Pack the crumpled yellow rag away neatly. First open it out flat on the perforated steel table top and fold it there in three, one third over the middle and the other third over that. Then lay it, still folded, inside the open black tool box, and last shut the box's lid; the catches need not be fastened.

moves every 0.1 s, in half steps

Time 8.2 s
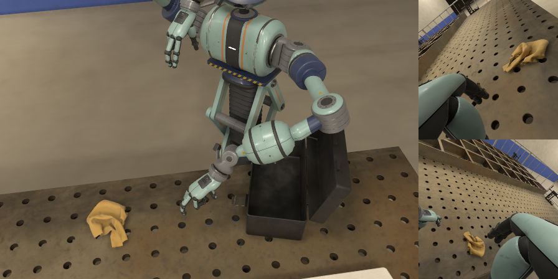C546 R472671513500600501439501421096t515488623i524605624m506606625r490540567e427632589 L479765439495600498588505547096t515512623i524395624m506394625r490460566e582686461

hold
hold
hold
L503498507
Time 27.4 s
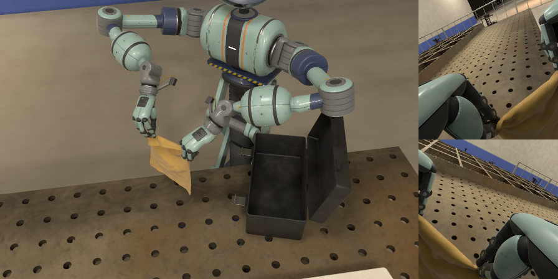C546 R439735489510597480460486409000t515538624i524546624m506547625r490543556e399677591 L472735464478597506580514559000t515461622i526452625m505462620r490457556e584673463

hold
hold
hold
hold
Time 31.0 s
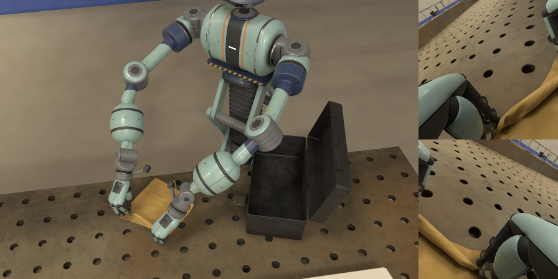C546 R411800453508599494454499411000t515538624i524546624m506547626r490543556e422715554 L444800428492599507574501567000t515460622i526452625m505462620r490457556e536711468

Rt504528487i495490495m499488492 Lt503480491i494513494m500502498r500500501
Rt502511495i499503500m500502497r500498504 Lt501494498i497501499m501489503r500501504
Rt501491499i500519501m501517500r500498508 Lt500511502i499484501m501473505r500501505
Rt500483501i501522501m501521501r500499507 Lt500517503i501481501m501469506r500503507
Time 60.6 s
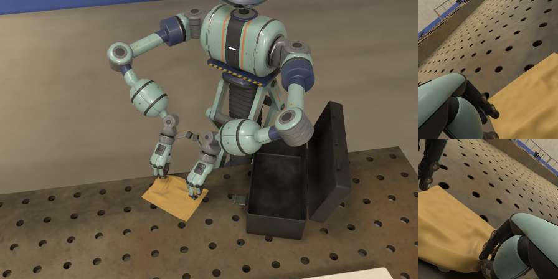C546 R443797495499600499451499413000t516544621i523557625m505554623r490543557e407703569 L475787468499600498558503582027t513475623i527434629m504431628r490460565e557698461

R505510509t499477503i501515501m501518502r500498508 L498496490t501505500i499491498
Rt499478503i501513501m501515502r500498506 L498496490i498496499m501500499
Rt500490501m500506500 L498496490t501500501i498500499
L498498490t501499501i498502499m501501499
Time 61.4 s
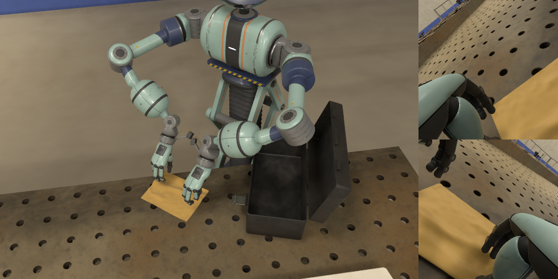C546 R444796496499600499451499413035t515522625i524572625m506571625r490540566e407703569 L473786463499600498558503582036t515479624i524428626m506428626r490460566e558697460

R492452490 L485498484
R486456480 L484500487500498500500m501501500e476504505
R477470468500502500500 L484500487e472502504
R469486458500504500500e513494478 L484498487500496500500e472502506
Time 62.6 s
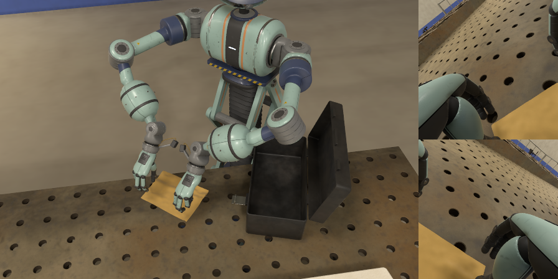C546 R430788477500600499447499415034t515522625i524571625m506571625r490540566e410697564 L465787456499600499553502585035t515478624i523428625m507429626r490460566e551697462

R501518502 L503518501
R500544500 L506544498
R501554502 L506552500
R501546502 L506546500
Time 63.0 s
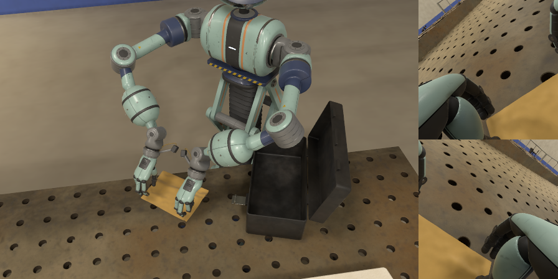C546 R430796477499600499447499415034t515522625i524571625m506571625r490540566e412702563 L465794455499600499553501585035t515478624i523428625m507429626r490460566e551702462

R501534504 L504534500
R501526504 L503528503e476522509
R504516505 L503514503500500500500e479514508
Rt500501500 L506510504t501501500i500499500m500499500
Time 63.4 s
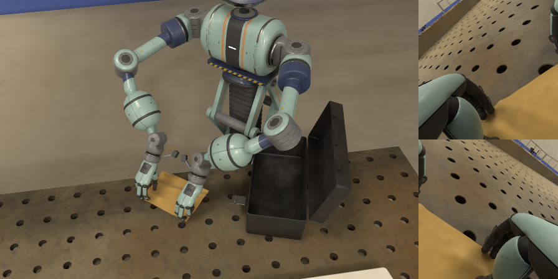C546 R430801477499600498447498415034t515522624i524571625m506571625r490540566e413706562 L465799455499600499553502585034t514478624i523428625m507429625r490460566e549705463

R501508504 Lt501497500i500501500m500502499
Lt502493499i500503500m500504499r500500497
Rt500501500 Lt502489498i500505499m499506498
Rt500504500i500496500m500496500 Lt503480495i499509498m499509497r500500497
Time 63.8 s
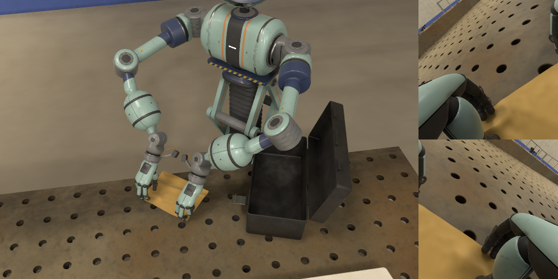C546 R430801477500600498447498415034t515522624i524571625m506571625r490540566e413706562 L465799455498600499553502585026t515473623i523430625m506433624r490460564e549705463

Rt500505500i500495500 Lt503474492i499514497m499513496r500500497
Rm500496500 Lr500500497
Rt500505500i500495500m500495500 Lt501486495i499509498m500509498
Rt500504500i500495500 Lt501490496i499508498m500507498r500500497
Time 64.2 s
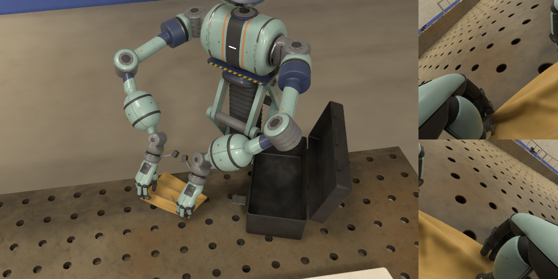C546 R430801477500600499447499415026t515526624i524566625m506567625r490540566e413706562 L465800455498600499553502585000t517453618i523441622m506444621r490460561e549706463

Rt500504500i500495500m500495500 L503506503i499509498m500507498
Rt500504500i500495500m500495500 Lt501488495i499510497m500508497r500499497
Rt500504500i500495500 Li499511497m500509497
Rt500504500i500495500m500495500 Lt501486494i499511497m499509497
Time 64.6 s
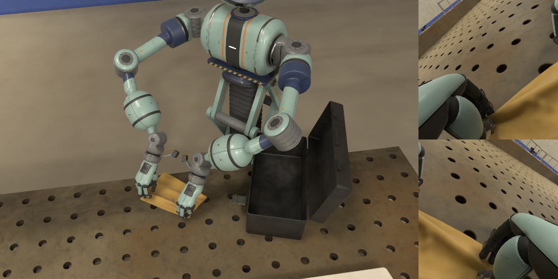C546 R430801477499600498447498415016t515530624i524560625m506561625r490540566e413706562 L465800455498600499553502585000t517454619i523442623m506445622r490459558e549706463

Rt500504500i499495500m500495500 Li498512497r500499499
Rt500504500i499495500m500495500 Lt501484493i498512496m499510496
Rt500504500i500495500m500495500 Li498512496r500499499
Rt501504500i500494500m500495500 Lt501483492i498513495m500510495r500499499
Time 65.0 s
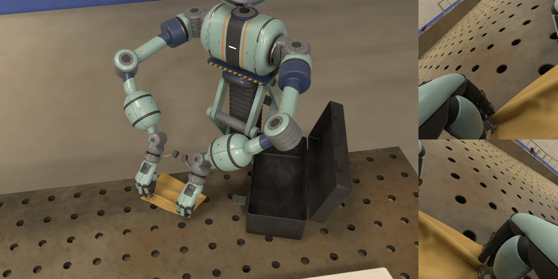C546 R430801476499600498447498415005t514535624i523554626m506556625r490540566e413706562 L465799455498600499553502585000t517454620i523443624m505447623r490458557e549706463

Rt501504500i500494499m500495500
Rt500504500i500495499m500495500 Lt501482492m500510495
Rt500504500i500496499m500495500
Rt500503500
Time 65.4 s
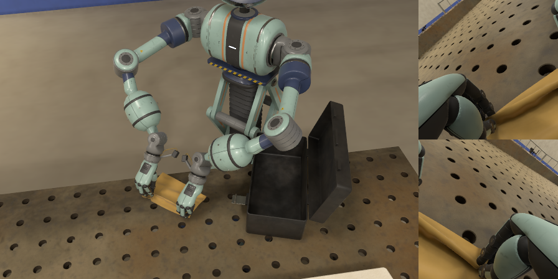C546 R430801476499600498447498415000t515537625i525549625m506550626r490540566e413706562 L465799455498600499553502585000t517454620i523442624m505447623r490457556e549706463

Rt501510497i498495498m500495497r500500499 Li498514495m500511495
Rt503523491i496490496m499489494r500500497
Rt504533484i494485493m498484490 Lt501482491m500511494
R505490507t504533484r500500497 L507492506t501481491i497514495m500511494
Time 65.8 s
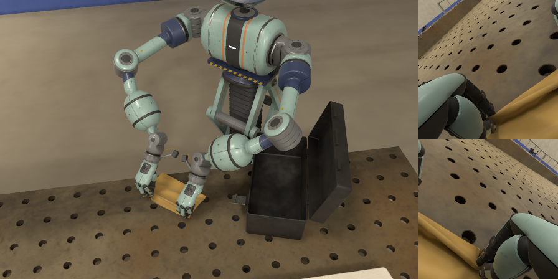C546 R430801476499600498447498415000t515538625i524547624m508550626r490540564e413706562 L465799455498600498553502585000t517455621i524443625m505448624r490457556e549706463

R508466510r500500497 L508468510
R509446512 L509448512t501480490i497515494
R509440514r500500497 L509440514m499512494e497464497
R507456512r500501497e500476496 L509456512i498516494e496476500
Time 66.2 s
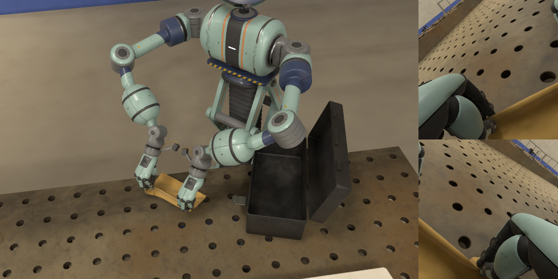C546 R431793478499600498447498415000t514539624i523545624m506550626r490540561e410700564 L467792456499600499553501585000t517455621i523443625m506447624r490457556e552699462

R505482509e507492491 L505480507e490496502
Rr500501497 L502492499t501479490m498512493
Rr500501498 Lm498513493
Lt501478489
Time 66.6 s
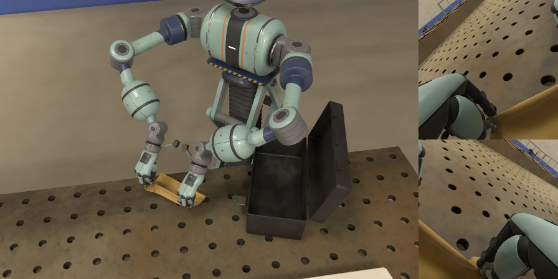C546 R432789479499600498447498415000t514539624i523545624m506550626r490541557e410697564 L467788457499600499553501585000t518454621i524443626m503451623r490457556e553698461

R501498504r500501499 Lm502509495
Rr500501499 Li496517493
Rr500501499
Lm499510494
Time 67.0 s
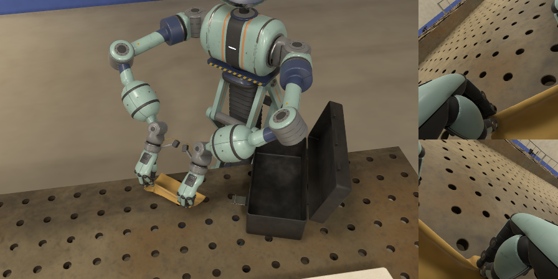C546 R432789479499600498447498415000t514539624i523545624m506550626r490543556e410697564 L467788457499600499553501585000t520454621i523442626m507451623r490457556e553698461

Lt499479489
hold
Lm501505497
Li498519492
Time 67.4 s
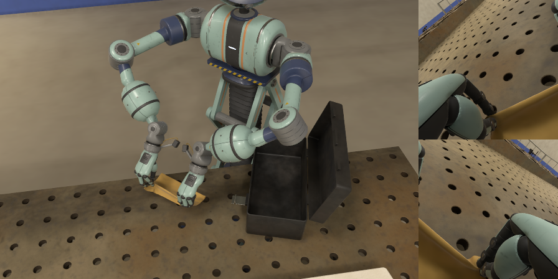C546 R432789478499600498447498415000t514539624i523545624m506550626r490543556e410697564 L467788457499600499553501585000t519452621i523441626m504458620r490457556e553698461

hold
hold
hold
hold
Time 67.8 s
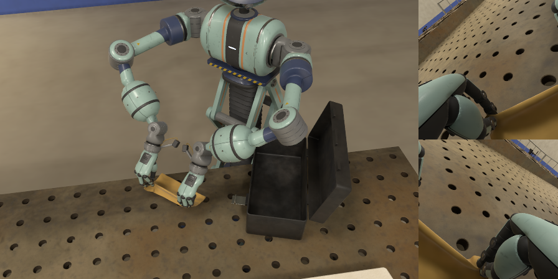C546 R432789478499600498447498415000t514539624i523545624m506550626r490543556e410697564 L467788457499600499553501585000t519451620i526441626m504458620r490457556e553698461

hold
hold
R511466511 L508466510500504500500
R521434520 L514434514500508500500
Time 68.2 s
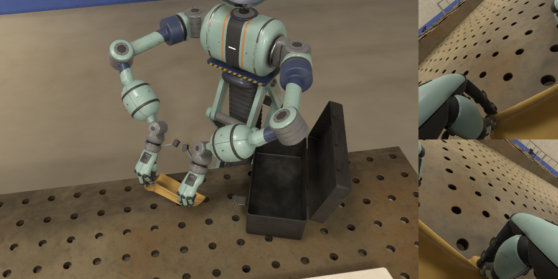C546 R432787479499600498447498415000t514539624i523545624m506550626r490543556e410696565 L468786457499600499554501584000t519451620i526441626m504458620r490457556e554696461

R524420523e500478500 L517420517500510500500e518454497
R526422524e500458504 L518422519500510500500e519454499
R525426527 L518426519500510500500e522458500
R525428525 L519428521500508500500
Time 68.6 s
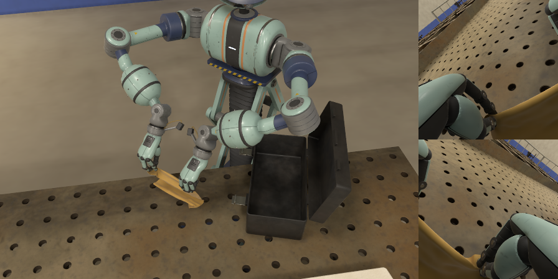C546 R437770484499600498447498415000t514539624i523545624m506550626r490543556e408685568 L471769460498600499560502580000t519451620i526442626m504458620r490457556e561685461

R528434528 L522434524500506500500
R529436532 L523436527500506500500
R533440537 L527438532500506500500e517470504
R536444538501502502500 L531442535e519466505
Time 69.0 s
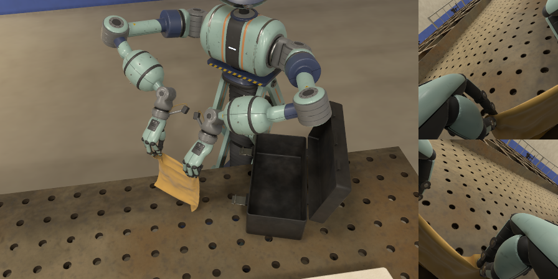C546 R443757490499600498447498415000t514539624i523545624m506550626r490543556e407676572 L476755466498600498564502577000t519451620i526442626m504458620r490457556e569677461

R537446540 L531446537502504499500
R538452543500502500500 L534452538501504497500
R537448541 L532448539
R535454540502502499500 L531452537500502500500
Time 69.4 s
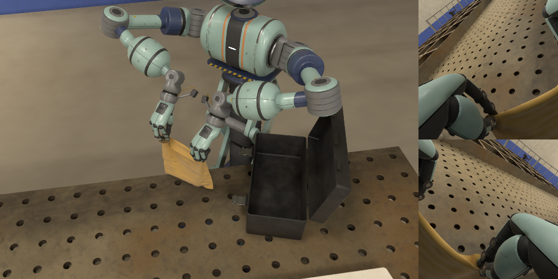C546 R450745498499600498446497416000t514539624i523545624m506550626r490543556e408668575 L483744473499600498566502575000t519451620i526442626m504458620r490457556e575671463

R523472526 L520470524
R510490509 L508490510
hold
hold
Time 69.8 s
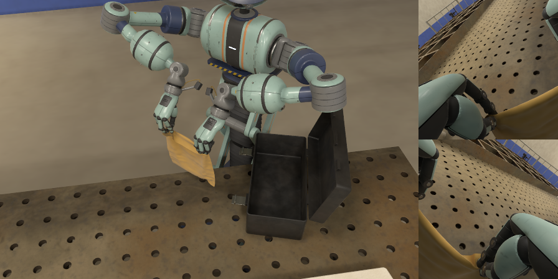C546 R453742501499600498445498416000t514539624i523545624m506550626r490543556e409666576 L486741476498600498566502575000t519451620i526442626m504458620r490457556e578669464

hold
hold
hold
hold
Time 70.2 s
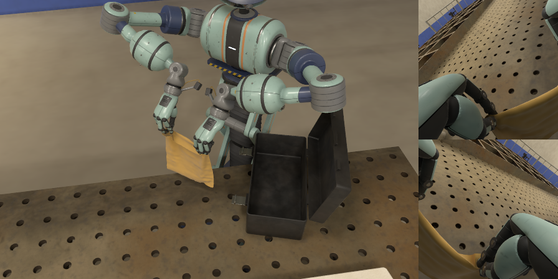C546 R453742501499600499445498416000t514539624i523545624m506550626r490543556e409666576 L486741476499600499566502575000t519451620i526442626m504458620r490457556e578669464

hold
hold
hold
hold
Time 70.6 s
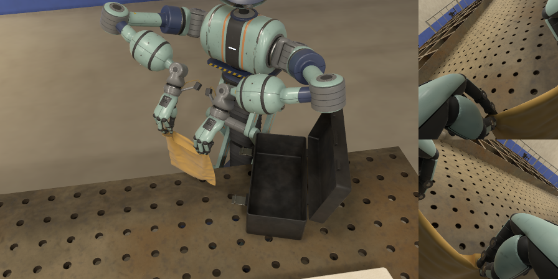C546 R453742501499600499445498416000t514539624i523545624m506550626r490543556e409666576 L485741476499600499566502575000t519451620i526442626m504458620r490457556e578669464

hold
hold
hold
hold
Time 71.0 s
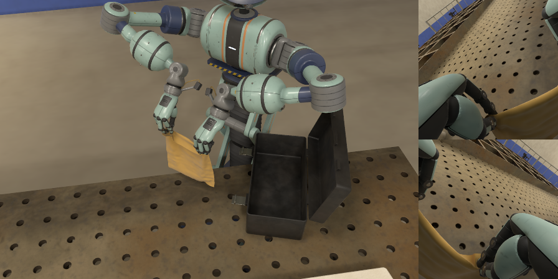C546 R453742501499600499445498416000t514539624i523545624m506550626r490543556e409666576 L486741476499600499566502575000t519451620i526442626m504458620r490457556e578669464

hold
hold
hold
hold
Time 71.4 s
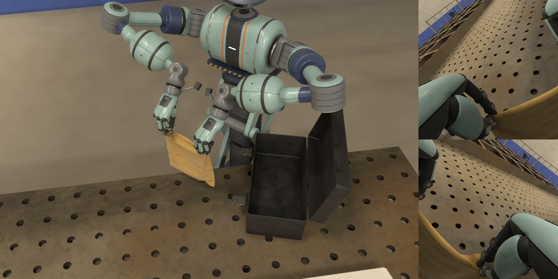C546 R453742501499600499445498416000t514539624i523545624m506550626r490543556e409666576 L486741476499600499566502575000t519451620i526442626m504458620r490457556e577669464

hold
hold
hold
hold
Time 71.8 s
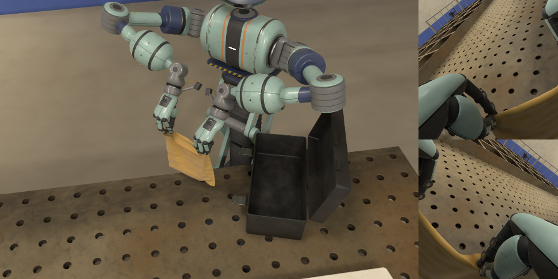C546 R453742501499600499445498416000t514539624i523545624m506550626r490543556e409666576 L485741476499600499566502575000t519451620i526442626m504458620r490457556e578669464

hold
hold
hold
hold
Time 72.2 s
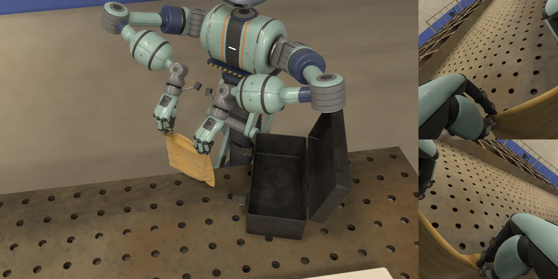C546 R453742501499600499445498416000t514539624i523545624m506550626r490543556e409666576 L486741476499600499566502575000t519451620i526442626m504458620r490457556e578669464

hold
hold
hold
R501516508 L501516508
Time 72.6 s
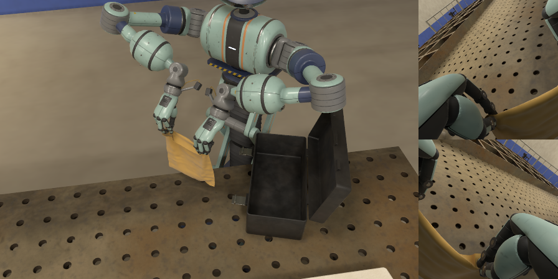C546 R453742501499600499445498416000t514539624i523545624m506550626r490543556e409666576 L486741476499600499566502575000t519451620i526442626m504458620r490457556e578669464

R497532510 L498532511
R485534493e495526491 L485536493e465518492
R470530473 L468530472
R462526461 L462526461
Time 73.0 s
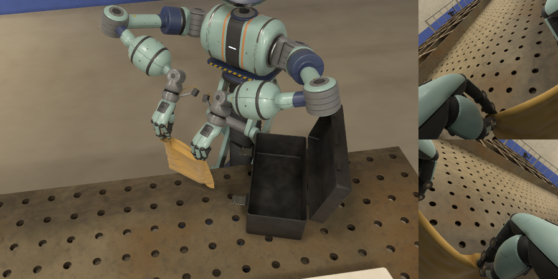C546 R449748499499600499445498416000t514539624i523545624m506550626r490543556e408669575 L482747474499600499566502575000t519451620i526442626m504458620r490457556e573672462

R458528458 L460528457
R458526456 L459526456
R458526456 L460526457
R458532458 L460532457e452522499
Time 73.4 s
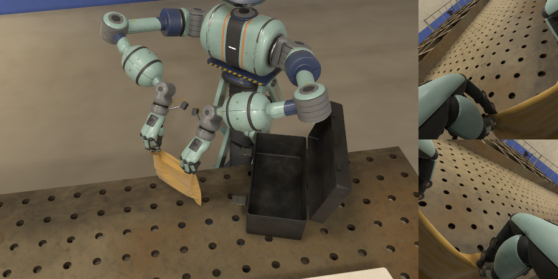C546 R440755489499600499445499416000t514539624i523545624m506550626r490543556e407675573 L472754464499600499566502575000t519451620i526442626m504458620r490457556e566677461

R460538457 L460538457
R460542457 L463544459500498500500
R461546455498498501500 L465548458
R461550455 L465550458498498501500
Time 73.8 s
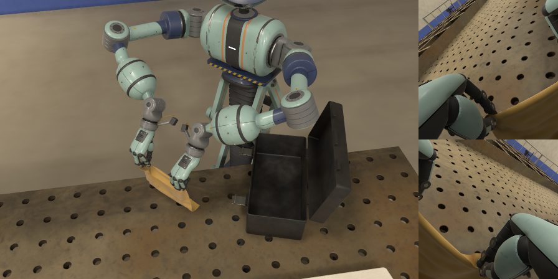C546 R431764479499600499446499416000t514539624i523545624m506550626r490543556e408682569 L463763454499600499566501575000t519451620i526442626m504458620r490457556e558682461

R460550457 L465552458498498501500
R460550457500498500500 L463552459e442542510
R462550457 L465550458498498501500
R462550457498498501500 L465550458
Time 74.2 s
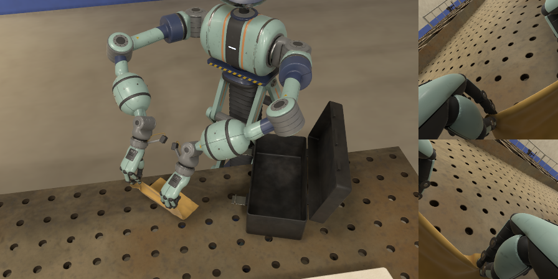C546 R422776468499600499447499415000t514539624i523545624m506550626r490543556e411691563 L455775444499600499565501576000t519451620i526442626m504458620r490457556e549690462

R463550459 L465550460
R463548460 L466548462500498500500
R467544463500498500500 L469544465
R471538468 L475538469499498503500
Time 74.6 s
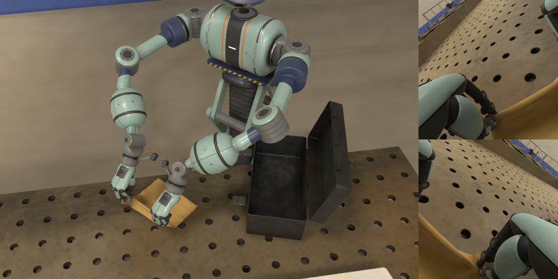C546 R413787459499600499448499415000t514539624i523545624m506550626r490543556e417701556 L446786435500600499564501577000t519451620i526442626m504458620r490457556e539700466

R474534471498498501500 L478534472
R481530477 L483532477498498501500
R485528484 L487530483
R497526497 L497528497
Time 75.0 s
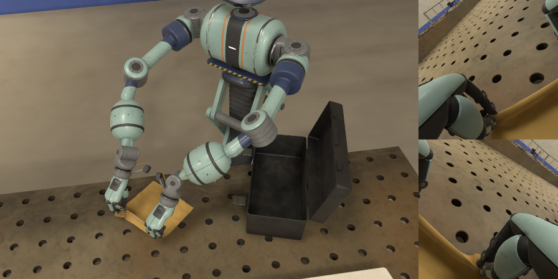C546 R407795451500600499449499414000t514539624i523545624m506550626r490543556e424710551 L441794428499600499563501578000t519451620i526442626m504458620r490457556e531708470

R506524510 L507524506
R510512515 L508512510
hold
hold
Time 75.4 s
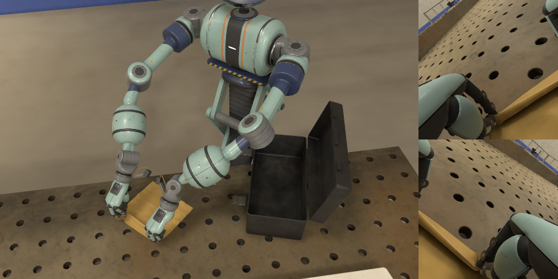C546 R407799452499600499449499414000t514539624i523545624m506550626r490543556e426713550 L441798428499600499563502578000t519451620i526442626m504458620r490457556e530711471

hold
L507496508
hold
Rt504528487i496491496m499487492r500500501 Lt499486493i495516494m501500500r500500501
